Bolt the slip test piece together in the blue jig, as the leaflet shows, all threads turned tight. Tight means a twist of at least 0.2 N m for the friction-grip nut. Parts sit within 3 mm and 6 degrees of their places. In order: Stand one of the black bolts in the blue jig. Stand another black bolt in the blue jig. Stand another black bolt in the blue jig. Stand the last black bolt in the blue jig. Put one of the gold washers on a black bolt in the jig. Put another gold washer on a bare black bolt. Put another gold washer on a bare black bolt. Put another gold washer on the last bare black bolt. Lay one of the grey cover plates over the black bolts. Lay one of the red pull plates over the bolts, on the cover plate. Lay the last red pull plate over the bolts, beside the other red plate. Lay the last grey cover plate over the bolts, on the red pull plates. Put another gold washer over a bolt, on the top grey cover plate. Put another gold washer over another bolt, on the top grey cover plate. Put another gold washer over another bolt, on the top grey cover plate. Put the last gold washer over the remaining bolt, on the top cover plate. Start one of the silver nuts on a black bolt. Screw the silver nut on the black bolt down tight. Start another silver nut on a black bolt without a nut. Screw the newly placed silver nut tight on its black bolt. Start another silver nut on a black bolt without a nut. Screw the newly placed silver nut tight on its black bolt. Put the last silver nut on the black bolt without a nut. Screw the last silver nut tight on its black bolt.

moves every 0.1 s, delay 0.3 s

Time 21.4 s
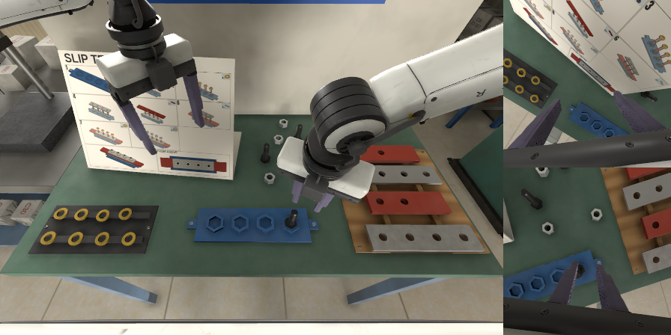C553 R534602302507599515589500455035e593501286 L466579329500600499572500569093e401519286 E500553

R556497525495501502500e540524472 L526502512
R556498525495501502500e529519476 L525515511
R553498523495501502500e519511481 L529526513
R543498519497501501500e511507488 L535534515
R530499514498500500500 L539538517
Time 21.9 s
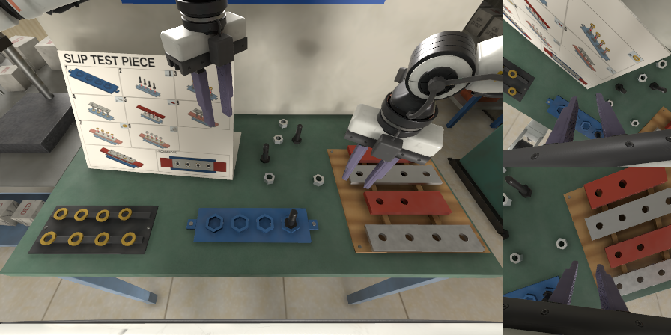C553 R563600316502600505588501453035e618510271 L486576337499600499572501569036e423516295 E500553

R515499507499500500500 L540539517
R505500502 L537538516
L529532512501501499500
L518524508
L508513505
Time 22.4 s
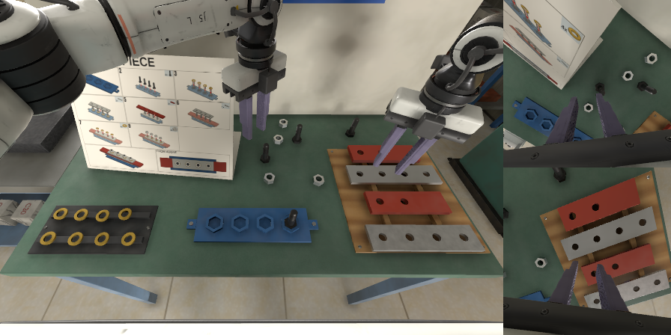C553 R580599323499600500588501452035e625514265 L505595346499600499572501569036e445526299 E500553

L502505502
hold
hold
L500512502
L499524503
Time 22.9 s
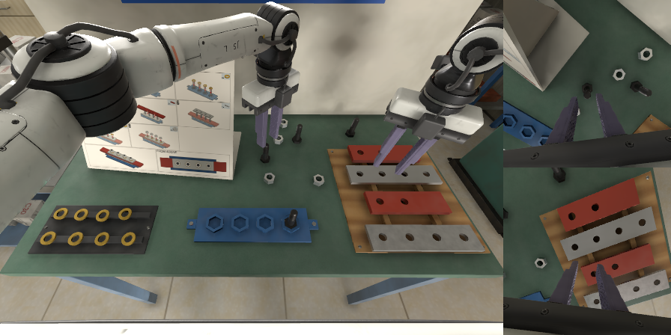C553 R580599323500600500588500452035e625514265 L512604349500600500573500569036e457532298 E500553

L499529501
L500525501500499500464
L501516500
hold
hold
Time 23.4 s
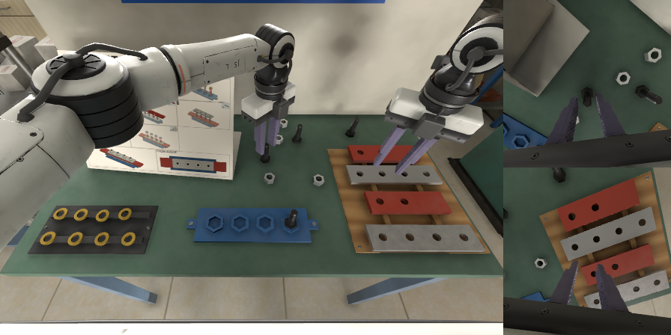C553 R580599323500600500588500452035e625514265 L512612349500600500573500569036e458537298 E500553

hold
hold
R500500503 L500498500
R500501515501500499500 L500490500
R501502530503500498500 L499481499
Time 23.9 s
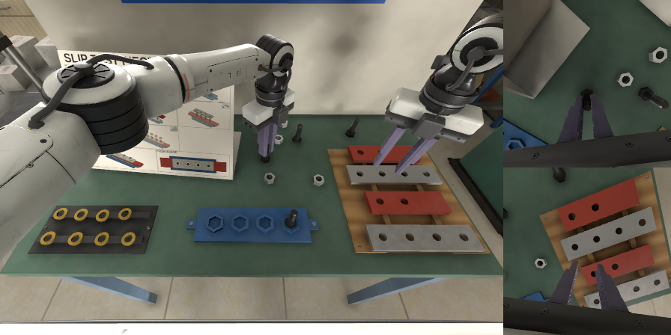C553 R580599323500600500588500452035e625514265 L512616349500600500572500569015e459539297 E500553

R502503546505500497500 L496480494500499500500
R502504556506500497500 L491484487500498500500
R502504558506500497500e471502530 L483491474500496500500
R503504556506500497500 L476496463500494500500e451487503
R502503556506500497500 L471499453499492500500
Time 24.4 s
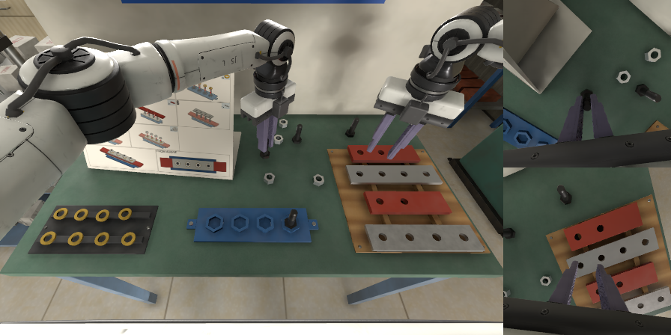C553 R581600335502600504588500452035e619515272 L511610348500600500572500570015e456535298 E500553

R503503558506500497500 L467499447498490500500
R503503551506500497500 L465499445498490500500
R502503538505500498500 L464500444499490500500
R501502522 L466500445499491501500
R501501509502499499500 L469500450499491501500
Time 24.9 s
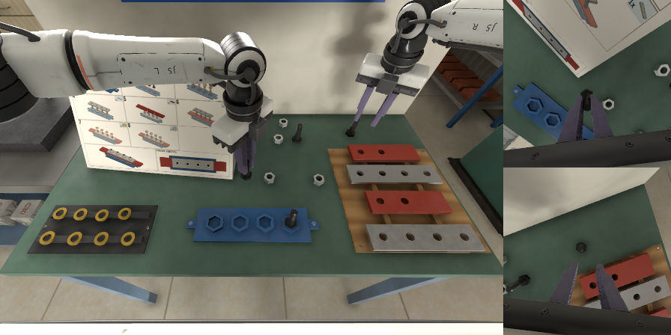C553 R582602369508599514588500452035e601519288 L497607325501600501561499579015e429529298 E500553

L477504462498493500500
L486508477498496500500
L493508489
R500500500
hold
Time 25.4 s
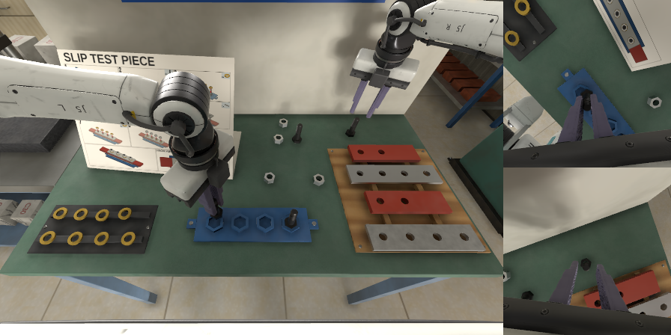C553 R583603377509598517588500452035e593524293 L481608300501600500549499587015e408527291 E500553

hold
R500513500 L501504500
R499525500 L501509500
R499530500 L500511500
R500525501 L500510500
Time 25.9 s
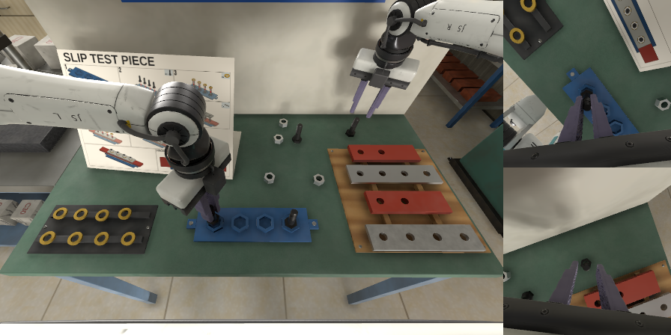C553 R583603377509598518588500452035e593524293 L480610298500600500548500588015e406528291 E500553

R500515500 L500505500501500500500
L500501500
hold
R501500500500501500464 L500500500500500500517
hold
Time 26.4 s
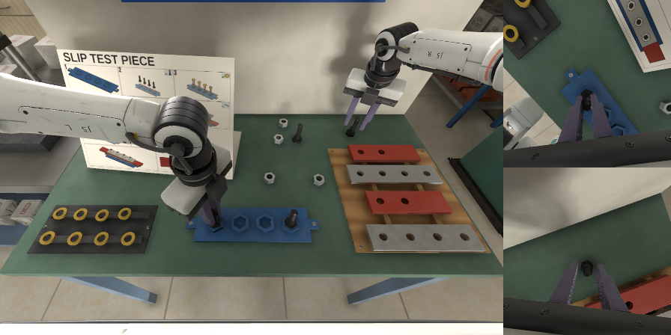C553 R582615377509598517588500452035e592530294 L480614298500600500548500588015e407531291 E500553

R500500500500500500500
hold
hold
hold
hold
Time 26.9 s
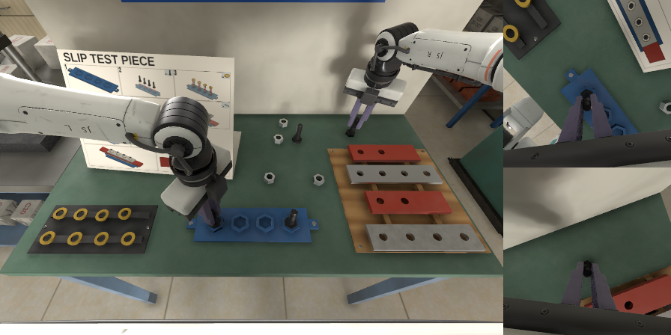C553 R582615377510598517588500452015e592530294 L480614298500600500548500588024e407531291 E500553

hold
R500490500 L500490500
R499481499 L499480500500499500508
R495477495500499500500e506483496 L495473500
R488481489500498500500e508480495 L489473500500498500500
R476484480500496500500 L483482501500496500500
R468487472500494500500 L475494501499495500500
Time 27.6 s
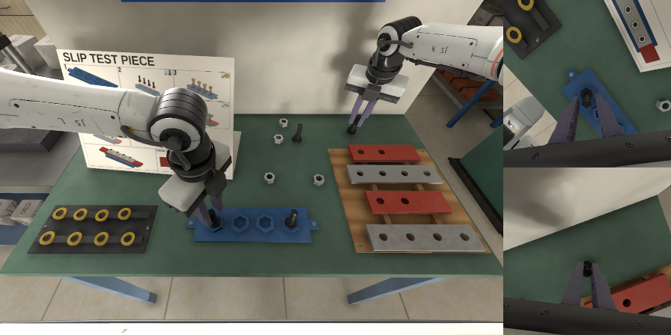C553 R582611377510598517588500452014e593528294 L480610298500600500548499588032e406528291 E500553

R470491473500494500500 L462502502499492500500
R476496478499496500500 L450508503500489500500
R472500475499495500500 L442513504500488501500e458506462
R464501469499493500500 L438515504500487501500e459506456
R457502462500492501500 L437514503500487500500e464508453
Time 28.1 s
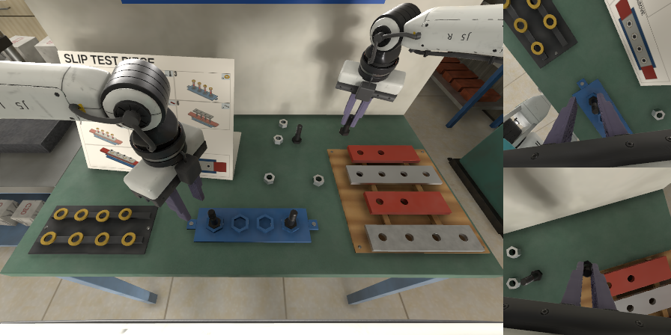C553 R570604366509598519591500459014e599518289 L468603299501600500540500592040e395526283 E500553

R453502459500492501500 L436515503500487500500e469509452
R452502457499492500500 L437515504500487501500
R452502457499491500500 L440514504500487501500
R452502457499491500500e480491506 L451511503500490501500
R451502457499491500500e475491508 L465508502500493501500
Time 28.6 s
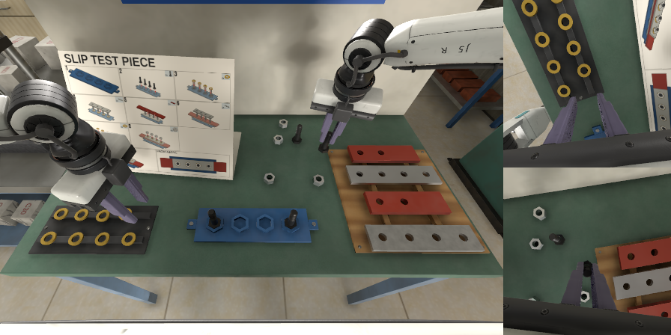C553 R550605348506598520596500471014e599513288 L435611301501600500517500599040e374530258 E500553

R451502457499492501500e472494509 L482504501500496501500
R452503457500492501500e469495509 L495501501
R452503458500491501500e464495508
R452502458499491500500e460497508
R455501460499492500500
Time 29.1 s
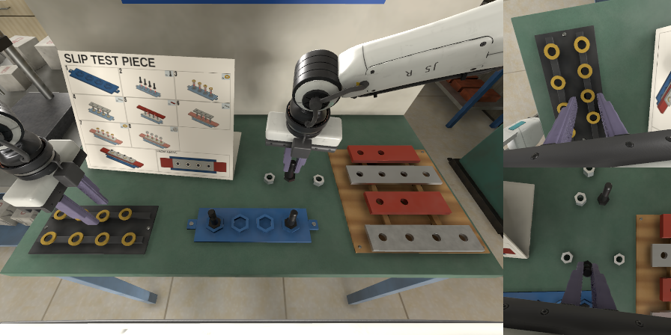C553 R524606325503598520599500486014e587508292 L412616302501600500500500600040e368533244 E500553

R460502464500492501500
R472506475500495501500
R484508486499497500500
R493505494
R498502498
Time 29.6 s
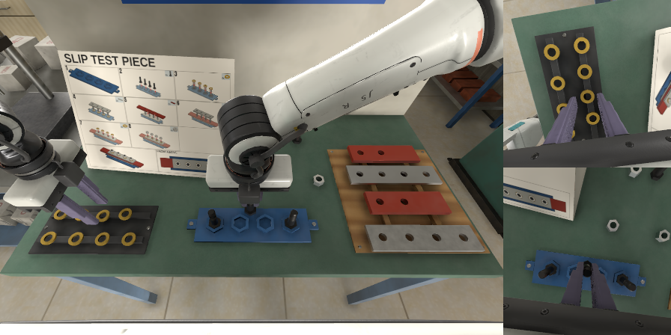C553 R499608303500598520600500502014e566507295 L412616302500600500500500600040e368533244 E500553

hold
hold
R500504501
R500509501
R500510500
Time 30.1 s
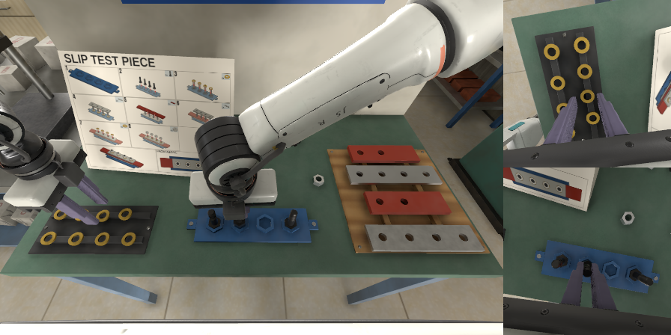C553 R495610299499598519600500505014e561509296 L412616302500600500500500600040e368533244 E500553

R500509500501500500517
R501506500
hold
hold
hold
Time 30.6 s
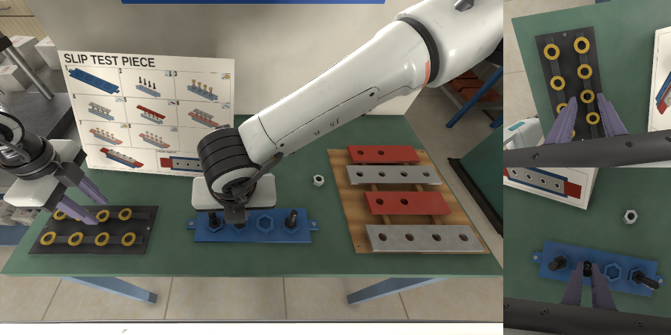C553 R495614299499598520600500505014e560511297 L412616302500600500500500600040e367533244 E500553

hold
R500490500 L499506501
R500480500500500500504 L499512501
R502473504500501500500 L500515500
R505472509500502500500 L500513500500500500460
R509481514500503500500 L500508500
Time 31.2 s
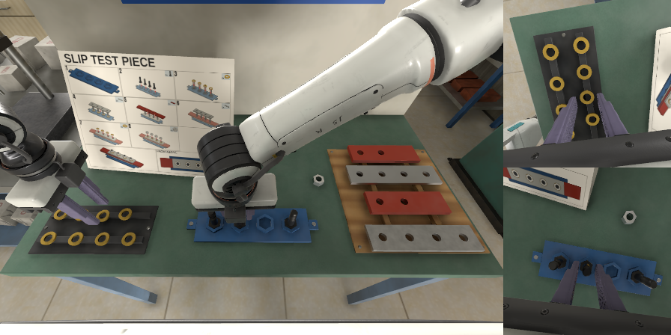C553 R495613299499598520600500505031e560510296 L412617302500600500500500600040e368533244 E500553

R513492521500505500500e514495497
R520499532499507500500
R526500543500509500500
R531501550500511500500
R533501554500512500500
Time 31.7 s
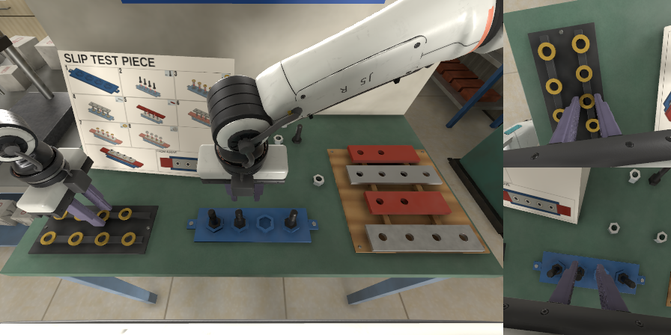C553 R499602305500598520600500500035e567505295 L412622302500600500500500600029e368534245 E500553

R534501555500513500500
R534501555501513500500e510508501
R534501555501512499500
R534501556501512499500
R534502555501512500500
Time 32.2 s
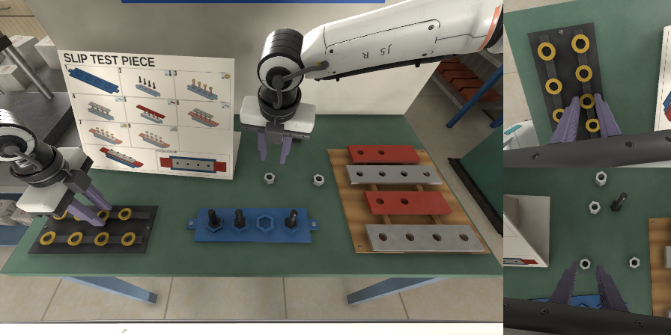C553 R517602335504598518597500477035e578510295 L412622302500600500500500600029e368534245 E500553

R532501552501512500500
R525501542501509500500
R517502530501506500500
R508501515
R502500505501501499500
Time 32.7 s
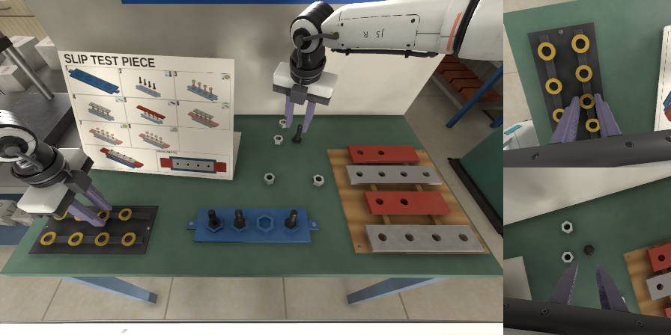C553 R535603364509598517590500456035e578518297 L412622302500600500500500600029e368534245 E500553

hold
hold
hold
hold
R499512500
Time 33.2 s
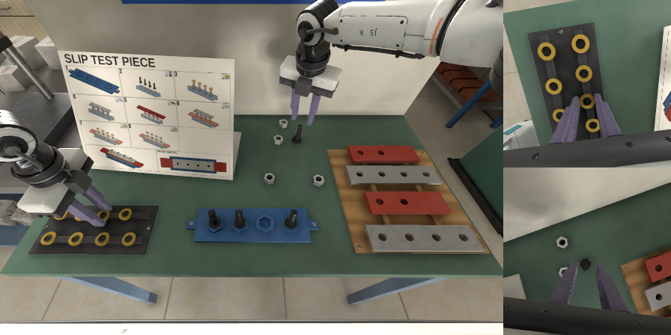C553 R538604369510598517588500452035e575521298 L412622302500600500500500600029e368534245 E500553

R499525501
R499530500
R500526500500500500464
R500516500
hold
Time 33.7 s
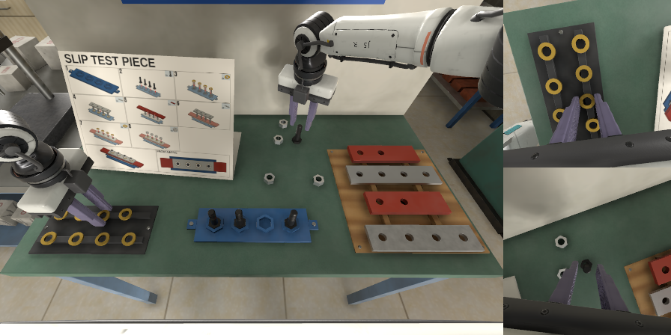C553 R538609370510598517588500452035e574524299 L412622302500600500500500600029e368534245 E500553

hold
hold
hold
R500498500 L500498500
R500490500 L500491500
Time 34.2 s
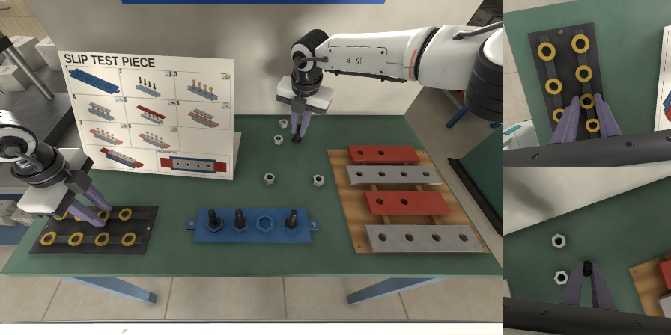C553 R538616370510598517588500452015e573528299 L412622302500600500500500600029e368534245 E500553

R500481499 L501484500
R498480493500502500500 L508480499
R494484484500503500500 L519479499
R487492467500505500500e512479494 L534475499
R482497452500507500500e511476494 L545471498e512488527
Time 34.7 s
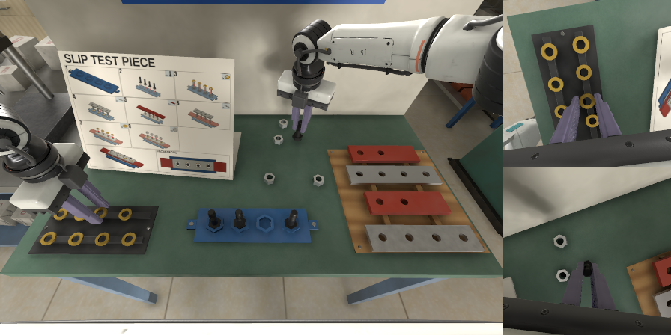C553 R538612369510598517588500452014e574526299 L412619302500600500500500600029e368533244 E500553

R478499443500509500500e507478494 L541474498e513487528
R476499439499510501500e502481495 L531482499500500500500e511490521
R476500437499510500500 L517491499
R476500437499510500500
R475499437499510500500
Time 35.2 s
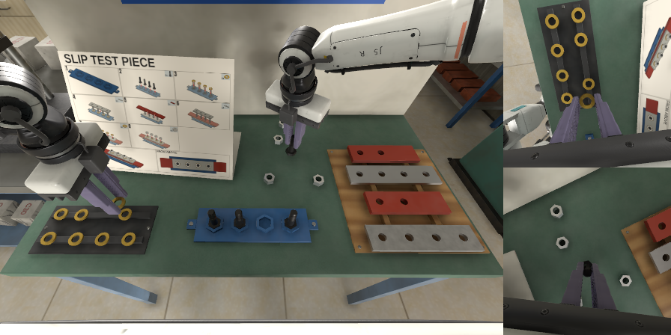C553 R529608346512598517581501441014e578515296 L431604302499600500500500600029e372529255 E500553

R475499438499510500500
R476500442499509500500e477490500
R478500447499508501500e476491499
R485504462499506501500
R492508479499504500500
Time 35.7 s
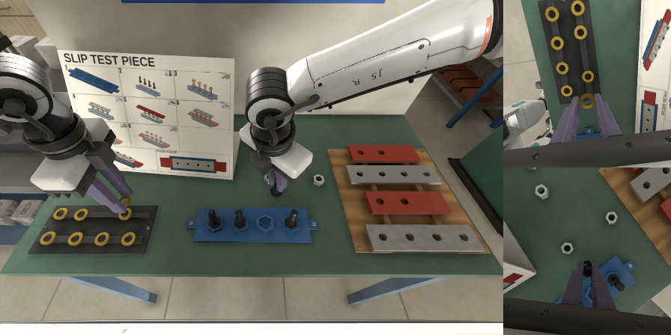C553 R518608316515598515570500429014e574507295 L434602301500600500500500600029e373527258 E500553

R496506491
hold
hold
hold
R500505501
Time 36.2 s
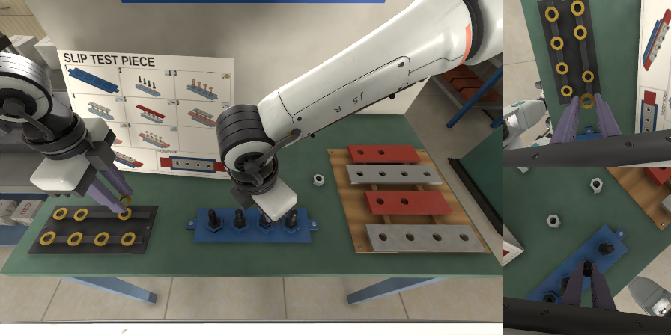C553 R511610298516598512563500422014e565505295 L434602301500600500500500600029e373527258 E500553

R500509500
R499510500
R500510500501500500518
hold
R500502500
hold
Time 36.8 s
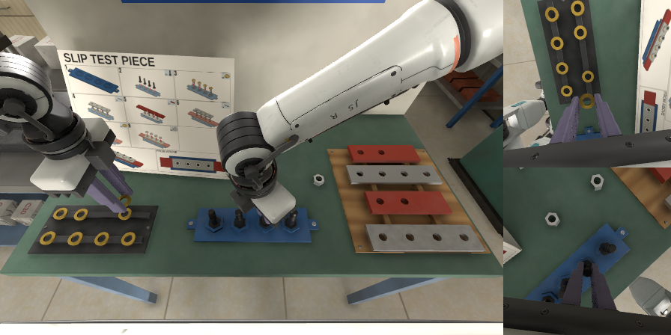C553 R510613298516598512563500422014e564507295 L434602301500600500500500600029e373527258 E500553

hold
hold
R500490500
R501480500499500500536
R505472499499501500500
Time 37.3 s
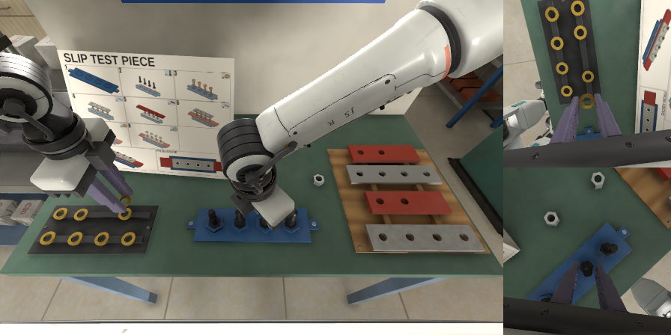C553 R511614299516598513563500422032e563508296 L434602301500600500500500600029e373527258 E500553

R513472498499503501500 L503500500
R529481497499506502500 L516499500
R544492495499510502500e546491488 L532499499
R556499494498512503500e556494482 L548500498
R562502493497514503500 L558500498
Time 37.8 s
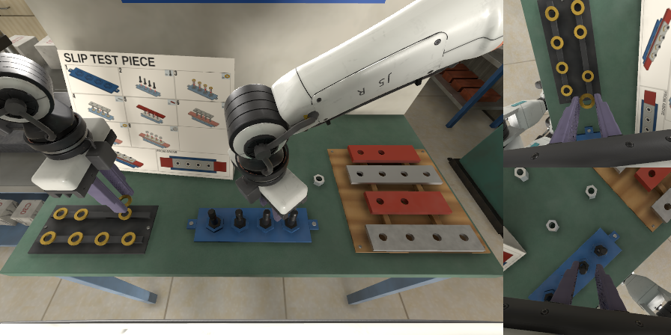C553 R513604298515598512561500421032e570502293 L435603302500600500500500600029e374527258 E500553

R563507492498514503500 L563500498
R562510492498514503500e567520464 L563500497
R561511492498514503500e570537456 L563500497e552496538
R562512493498514503500e567547446 L563499497e555496533
R563512493499514503500e557547436 L563499498e557498528
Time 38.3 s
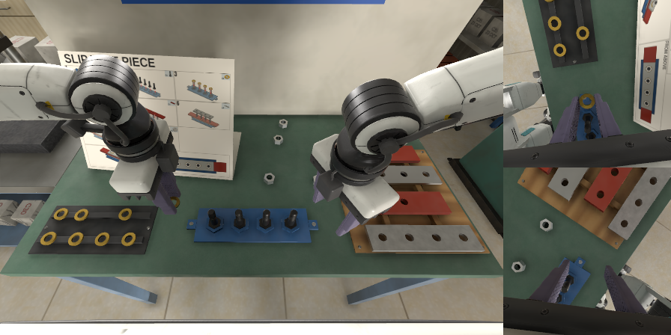C553 R546604294510599505540501408068e601502282 L464603301499600500500500600029e390525279 E500553

R563512493499514503500e544542431 L563500498e559500522
R562512494499514503500 L563500497
R559511494500514503500 L562500497
R548508495500511502500 L559500498
R533506497500508501500 L552500498
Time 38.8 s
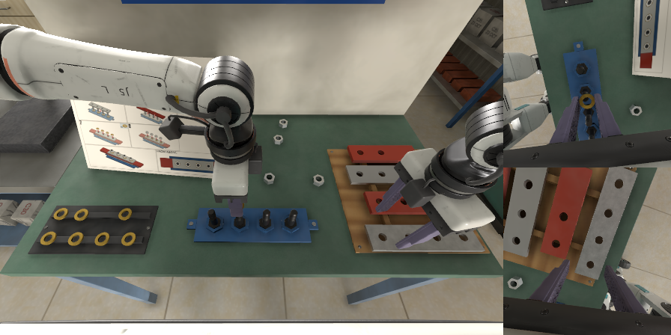C553 R579610291503600500515500401068e634524251 L498603299499600500500500600029e421524296 E500553

R517503499 L536504499
L519508500
L507507501
hold
R500500500
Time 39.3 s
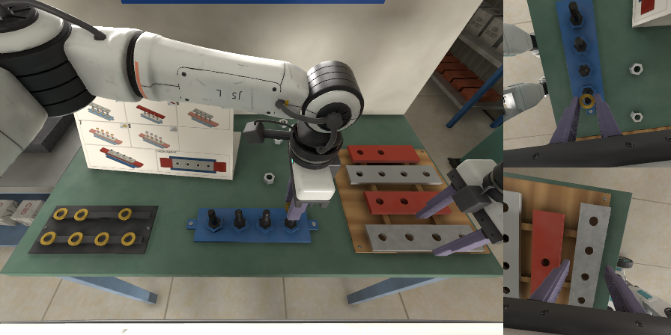C553 R598614289499600500500500400068e640534227 L524604298499600500500500600029e449526299 E500553

hold
L500500500
L500504500
L500509500
L500513500
L500516500
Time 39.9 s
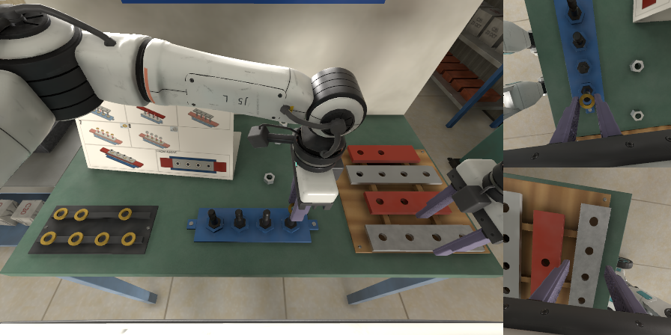C553 R598614289500600500500500400068e640534228 L525605298500600500500500600029e451527299 E500553

L500521500
L500524500
L500523500
L500520500500500500511
L500512500
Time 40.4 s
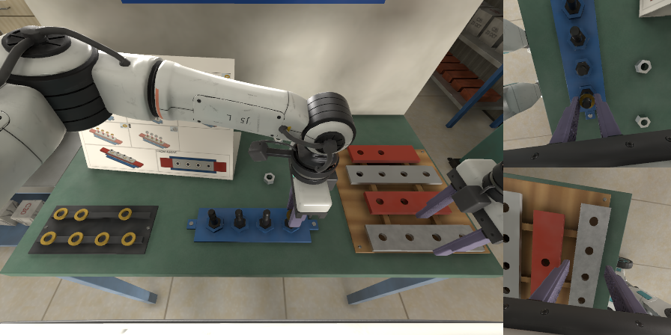C553 R598614289500600500500500400068e640534228 L525613298500600500500500600029e452531299 E500553

hold
L500500500
hold
hold
hold
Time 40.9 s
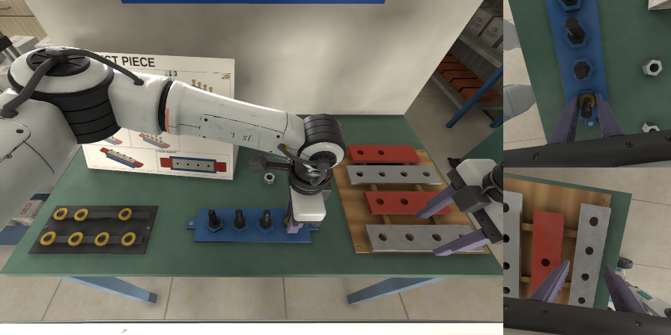C553 R598614289500600500500500400068e640534228 L525621298500600500500500600040e453536299 E500553

hold
L500490500
L500479500
L499467500
L496461500500500500500
L486467499
L474479497
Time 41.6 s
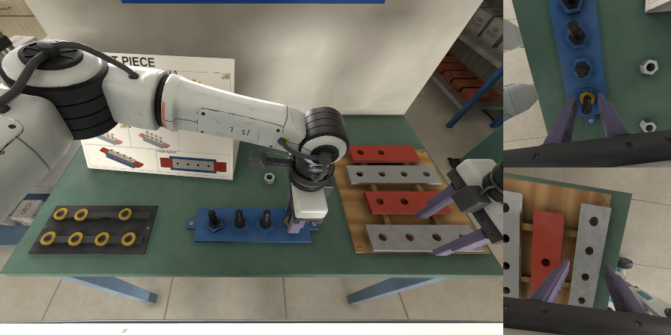C553 R598614289500600500500500400068e640534228 L525617298500600500500500600040e452533299 E500553

L457490496
L444497495
L438501495
R500500500 L437501494e440496486
L436501494e440496480
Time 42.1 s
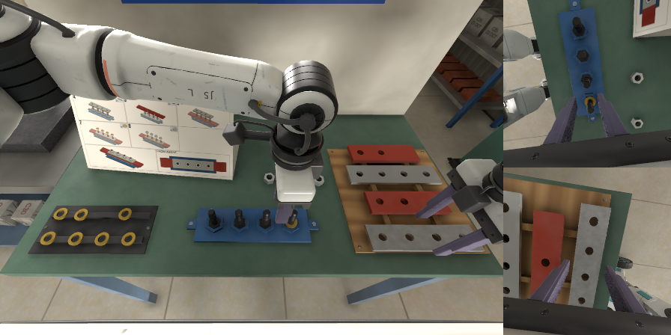C553 R598614289500600500500500400068e640534228 L514602297500600500500500600040e439525299 E500553

L436501494e438497473
L436504494
L437508494
L438512494
L438515494
